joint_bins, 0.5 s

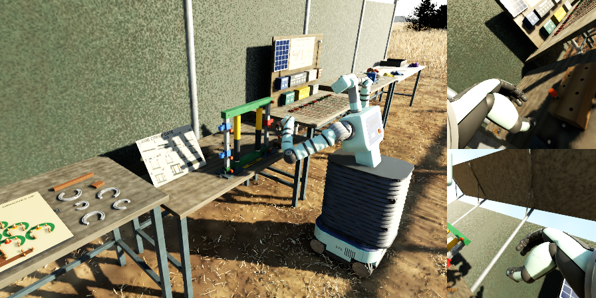R joints 38 61 64 124 137 -87 36, 376 -331 466, 56 69 -47, 39 27 88, 33, tips 13 16 104, 20 62 105, 5 62 105. L joints 53 50 -17 122 68 -83 54, 590 142 155, 29 -20 -93, -84 42 -35, 33, tips 13 -17 104, 20 -62 105, 6 -62 105. Torso joints 100. Base. Camera -468 1794 883, 64 -65 -41, -71 -70 -2

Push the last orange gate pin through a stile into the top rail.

128 128 128 128 128 128 129 105 128 128 128 128 128 128 128 128 128 204 79 70 36 155 81 138 104 128 128 128 128 128 128 128 128 128 128 128 128 128
